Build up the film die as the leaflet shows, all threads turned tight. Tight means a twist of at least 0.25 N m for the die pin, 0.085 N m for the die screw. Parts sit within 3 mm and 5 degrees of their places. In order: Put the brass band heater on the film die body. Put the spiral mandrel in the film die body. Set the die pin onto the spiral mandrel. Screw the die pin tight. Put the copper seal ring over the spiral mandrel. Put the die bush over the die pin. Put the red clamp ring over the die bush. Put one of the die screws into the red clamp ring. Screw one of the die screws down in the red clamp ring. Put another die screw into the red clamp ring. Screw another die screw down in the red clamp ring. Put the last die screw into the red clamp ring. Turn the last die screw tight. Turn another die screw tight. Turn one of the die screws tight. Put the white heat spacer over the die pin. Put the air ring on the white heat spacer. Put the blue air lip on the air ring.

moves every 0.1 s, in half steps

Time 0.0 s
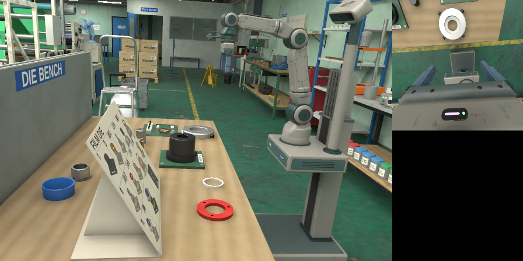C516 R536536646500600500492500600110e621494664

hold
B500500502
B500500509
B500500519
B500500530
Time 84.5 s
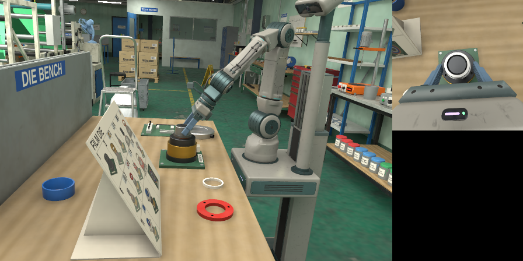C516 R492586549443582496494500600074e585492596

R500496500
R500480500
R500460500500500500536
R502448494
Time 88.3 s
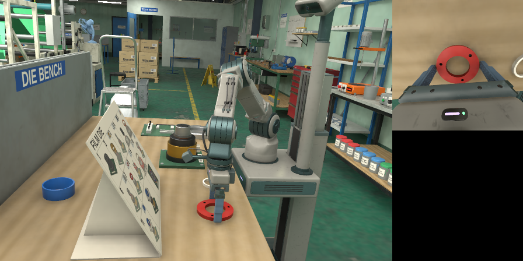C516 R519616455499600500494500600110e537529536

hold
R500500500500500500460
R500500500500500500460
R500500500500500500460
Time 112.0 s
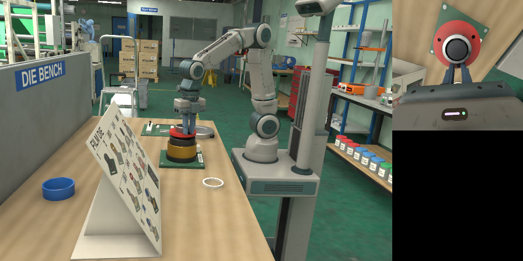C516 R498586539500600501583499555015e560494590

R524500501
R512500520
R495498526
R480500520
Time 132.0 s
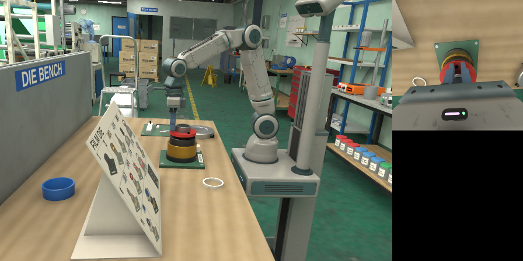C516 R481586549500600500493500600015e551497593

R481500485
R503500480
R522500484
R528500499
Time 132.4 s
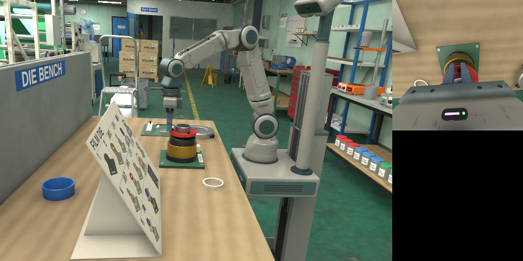C516 R479586548499600501494499600014e549497593

R521500516
R498500522
R479500517
R474500500
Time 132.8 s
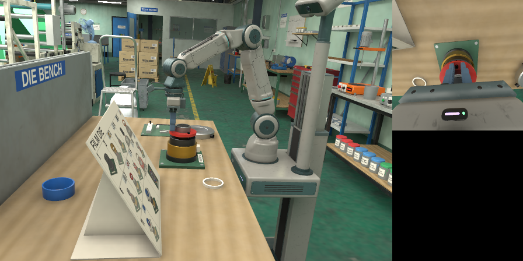C516 R481586549500600500493500600015e551497593

R482500484
R500500480
R521498486
R528500499
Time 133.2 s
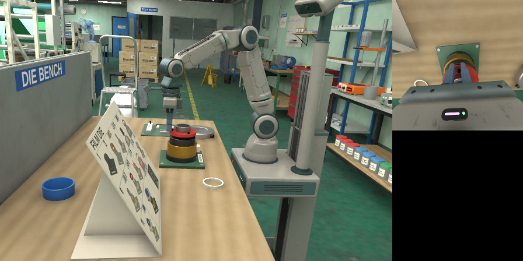C516 R479586548500600501494499600015e549497593

R521498516
R498498522
R479500517
R474500500
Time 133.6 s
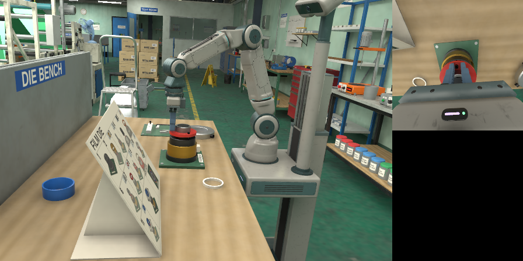C516 R481586549500600500493500600015e551497593

R484500485
R500500480
R521500486
R527500501
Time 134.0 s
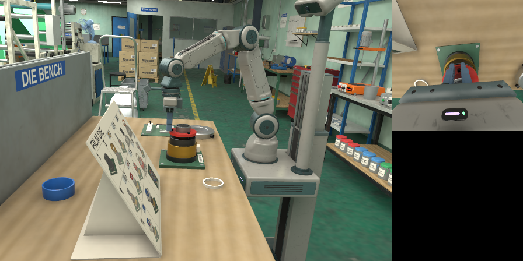C516 R479586548499600501494499600014e549497592

R522500517
R498500522
R478500516
R473500502
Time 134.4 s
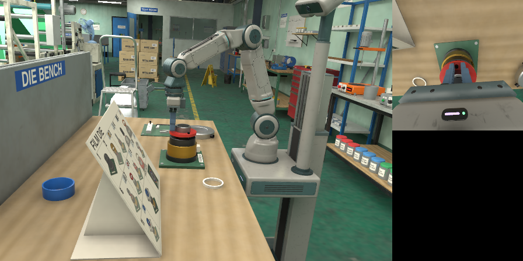C516 R481586549500600500493500600015e551497593

R482500484
R500500480
R521500486
R528500499
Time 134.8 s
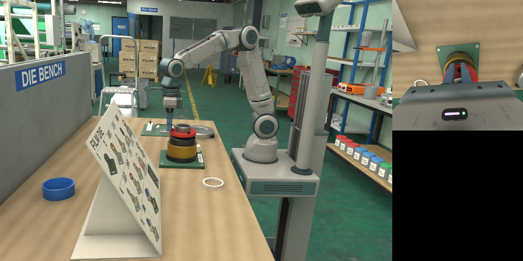C516 R479586548500600501494499600015e549497592

R521500516
R498500522
R478500516
R473500502
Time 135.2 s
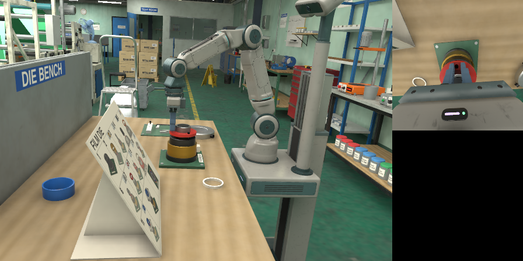C516 R481586549500600500493500600015e551497593

R484500485
R503500480
R521500486
R527500501
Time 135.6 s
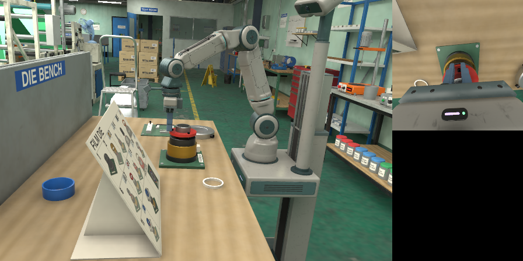C516 R479586548500600501494499600014e549497592

R521498516
R498500522
R478500516
R473500502
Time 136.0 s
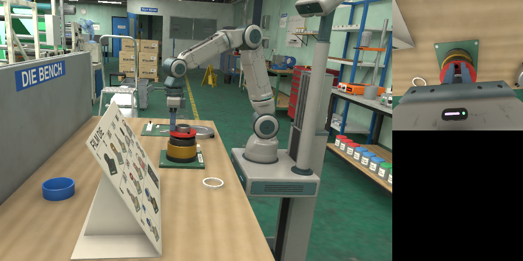C516 R481586549500600500493500600015e551497593

R481500485
R500500480
R522500484
R525500497
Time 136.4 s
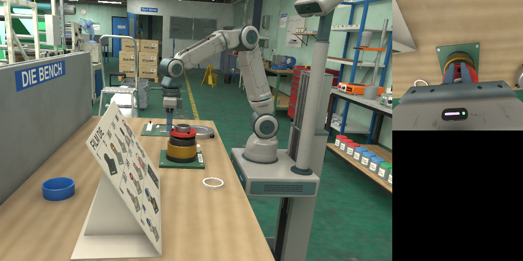C516 R479586548499600501494499600015e549497592

R513500503
R496500505
R495500504
hold
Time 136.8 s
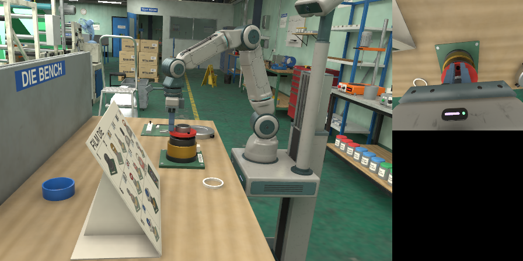C516 R480586548500600501494499600013e550497592

R500498503
hold
hold
hold
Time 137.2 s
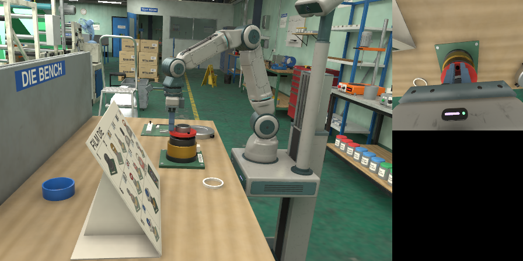C516 R480586549500600500494500600013e550497592

R500490500
R500470500
R499454507500500500513
R494450521500498500500
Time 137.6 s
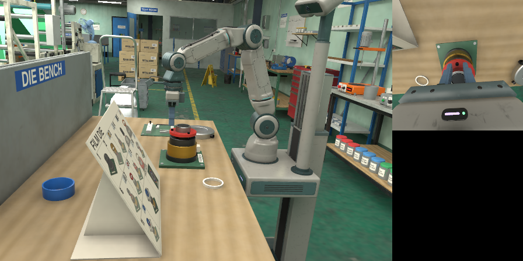C516 R480579549500600500494500600026e552496593

R486460547500494500500
R477474578500492500500
R471486599500490500500
R469496608500488500500
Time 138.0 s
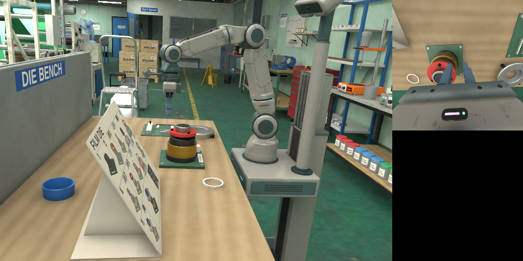C516 R475574566500600500487500599026e555495596

R467504608500488500500
R468508609500486500500
R468510609500484500500
R469514608500484500500e479508534
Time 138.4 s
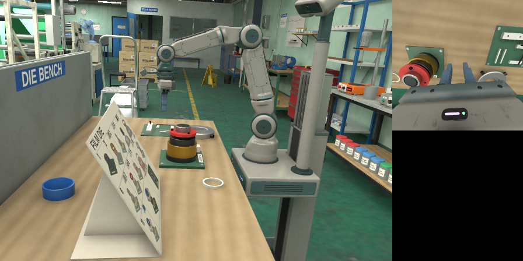C516 R469576589500600500477500597026e554496600

R468516607503484500500
R468518607503484500500
R469520605500484500500
R471522606500484500500
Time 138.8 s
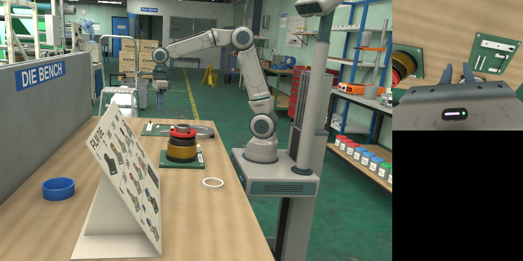C516 R462580611501600500466500594026e548498608

R469524608502484501500
R469524605502482501500
R467528604500484500500
R469530605500486500500
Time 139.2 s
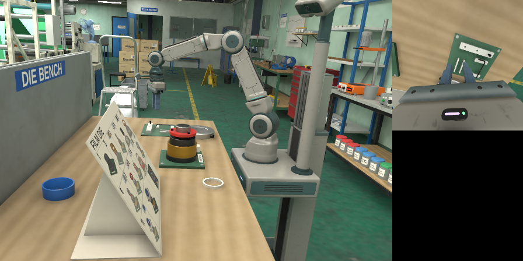C516 R456585633501600500455500589026e540503617

R470534603502486501500
R471536602502486501500
R472544595500488500500
R474552586500492500500
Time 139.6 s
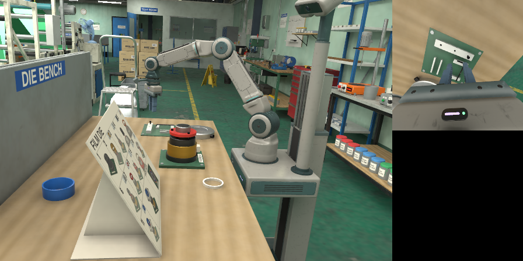C516 R450594653501600500447500585026e532511627

R481552564502494501500
R490546535
R496532512
hold
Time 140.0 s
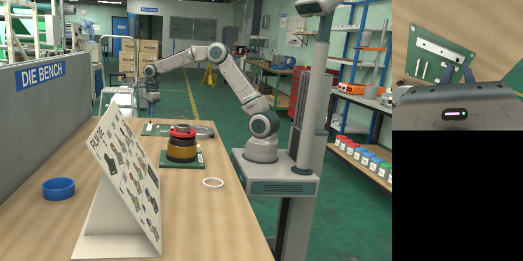C516 R447602660500600501445499584026e527516633

R500504500
hold
hold
R500522500500498500500e499506512
R500540500
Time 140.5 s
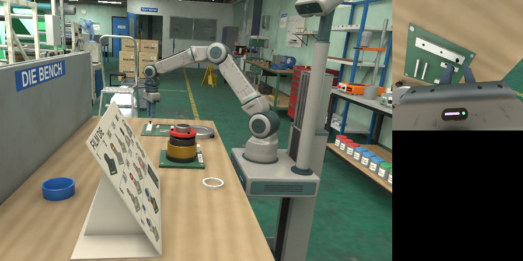C516 R447603660500600501445499583026e527517633

R500538500
R500518497
hold
R500502500
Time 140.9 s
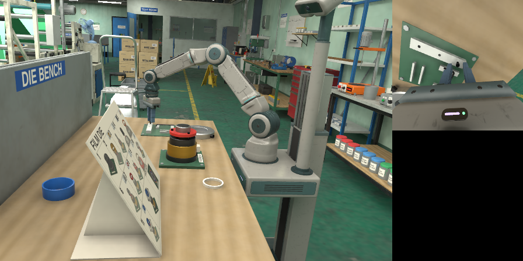C516 R447609660500600501444499583026e526518635

R500502500498500499474
hold
hold
hold
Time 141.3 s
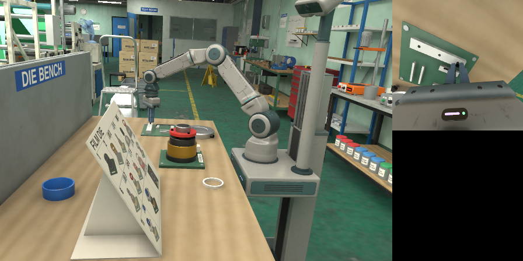C516 R447609660501600501444500583008e525519635

hold
hold
R500484500
R501466498
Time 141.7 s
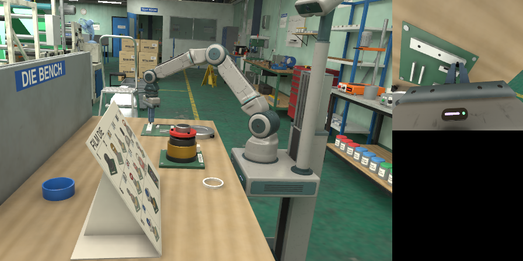C516 R447608660501600501444500583008e526518635

R505448491
R513442477500496500500
R524440450500492500500
R538440425500490500500
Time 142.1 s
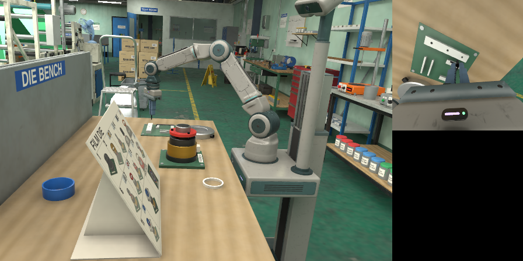C516 R450597655501600501442500582008e531513631

R544444410500488500500
R546450404500488500500
R548456403500486500500
R547458400498484499500
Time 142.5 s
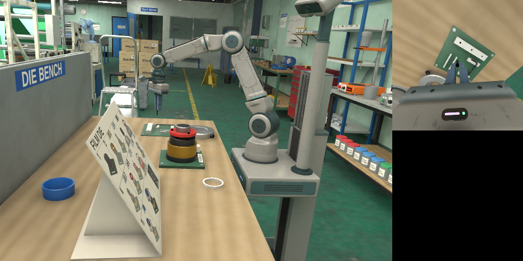C516 R459586636500600501435499576008e543502619

R549462401498484499500
R549464401498484499500
R550466400500482500500
R549468398500482500500
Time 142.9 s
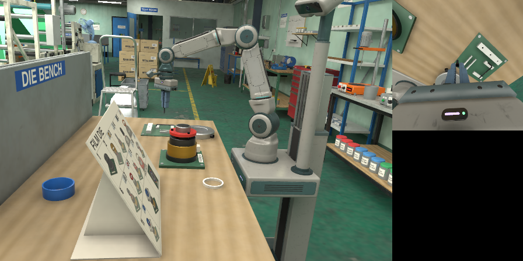C516 R470578615500600501426499568008e554496609

R549472398500482497500
R549472398500482497500
R549474398500482500500
R551478398500484500500
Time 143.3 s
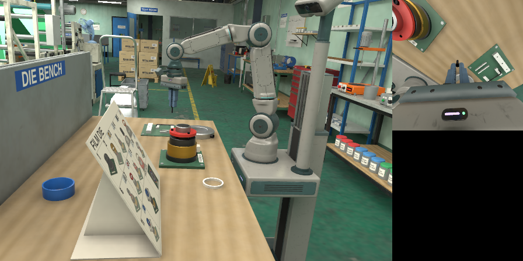C516 R480573594500600501418499558008e565493600

R553482397498484499500
R550484397498486499500
R550490397498488499500
R547498400498488499500
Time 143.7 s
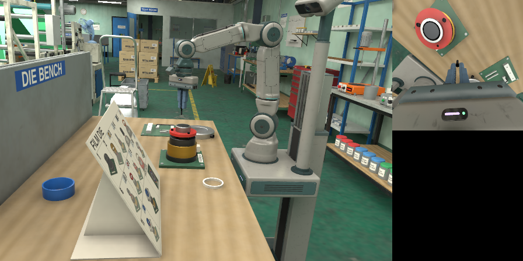C516 R491569572500600501413500549008e573492594

R540516419498490499500
R529528444500494500500
R513536470
R503536490
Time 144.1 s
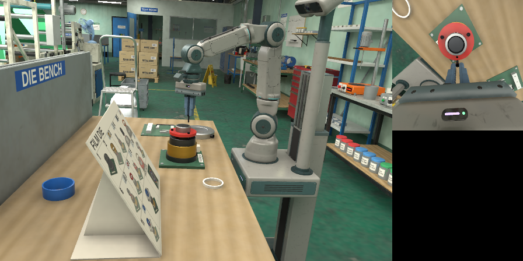C516 R497574559500600501411500545008e574492593

R500524500
hold
hold
hold
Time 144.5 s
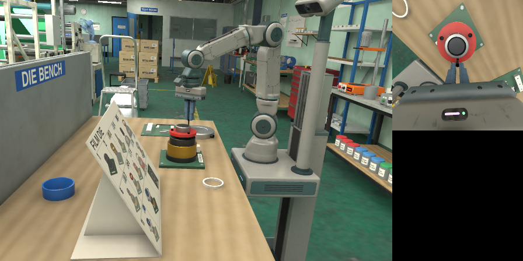C516 R497577559500600501411500545008e573492593

R497500500498500499500
R497504500
R499510502
R500518500500498500500
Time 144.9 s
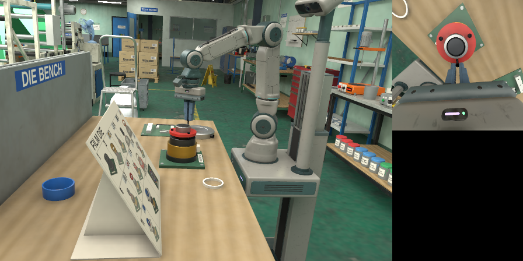C516 R497578559501600500411501545008e572492594

R500524500
R500528500
R500524500
R500518500
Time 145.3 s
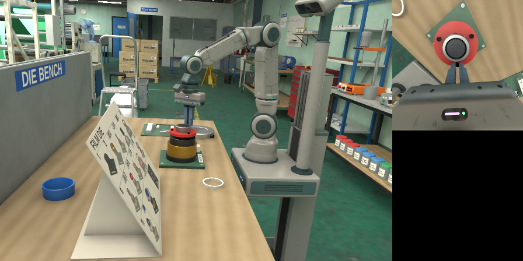C516 R497583559501600500410501544008e570492594

R500512500
hold
hold
R500502500500500500510
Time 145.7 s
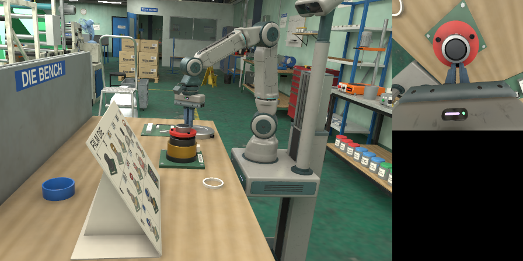C516 R497585559501600500410501544008e570492594

R500502500500500500505
hold
hold
R504500495
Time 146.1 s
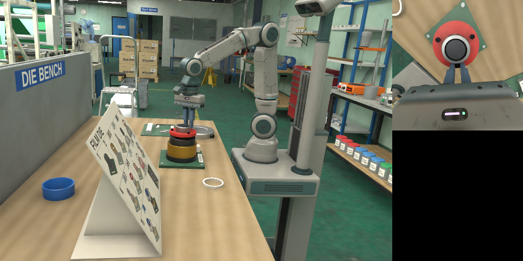C516 R497585559501600500410501544013e569492594

R507504488502502501500
R510506490
R516504505500500500500
R511502519
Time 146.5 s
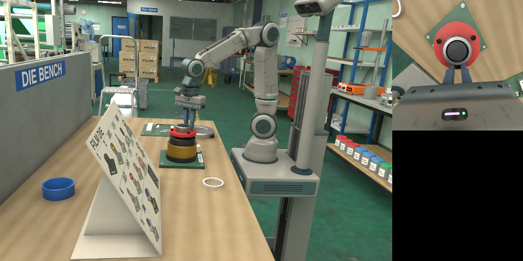C516 R497586559499600501411499545015e571492594

R494502524
R480502510
R475500490
R486500476
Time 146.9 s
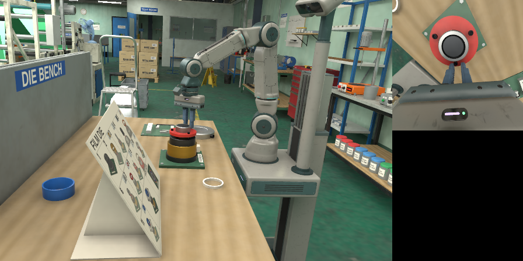C516 R496586560501600501410501544016e568493595

R502500474
R519500492
R525498510
R514500521500500500500
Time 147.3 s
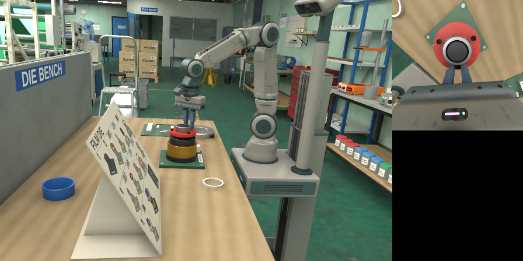C516 R497586559499600501411499545015e571492594

R493500522
R480500510
R475500490
R484500478
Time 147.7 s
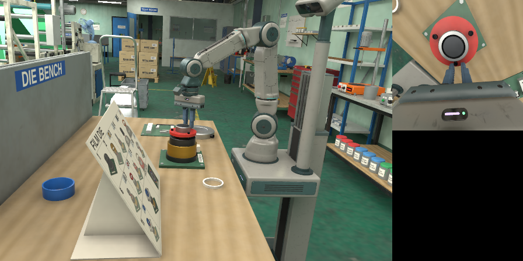C516 R496586560501600501410500544016e568492595

R503500477
R521500493
R525500510
R514500521
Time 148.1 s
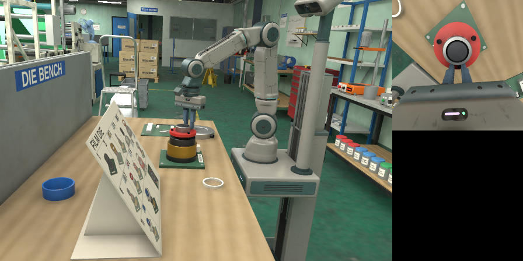C516 R497586559499600501411499545015e571492594

R493500522
R478500508
R475500490
R484500478
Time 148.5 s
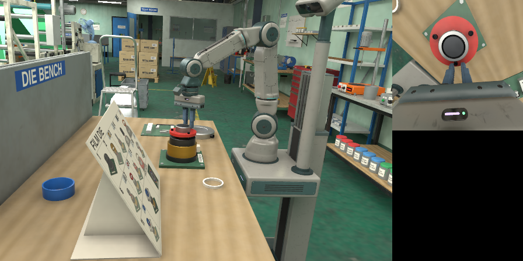C516 R496586560501600501410500544016e568493595

R504500475
R521500493
R525500510
R514500521
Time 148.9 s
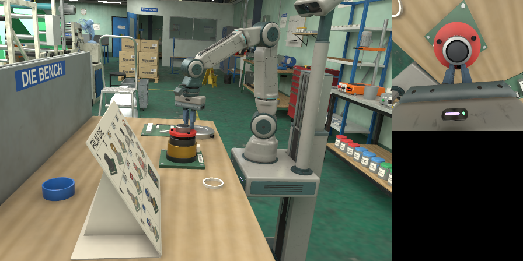C516 R497586559499600501410499545015e571492594

R494500524
R480500510
R473500489
R486500476
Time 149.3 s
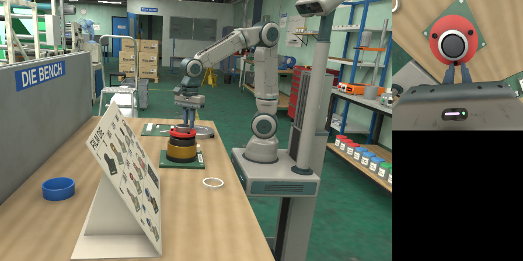C516 R497586561501600501410501544016e568492595

R502500471
R520500490
R524498511
R513500523
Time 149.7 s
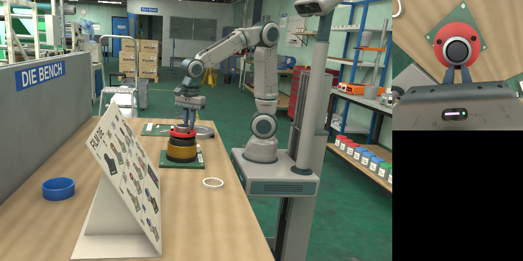C516 R497586559499600501410499545015e571492594

R494500524
R480500510
R475500490
R486500476
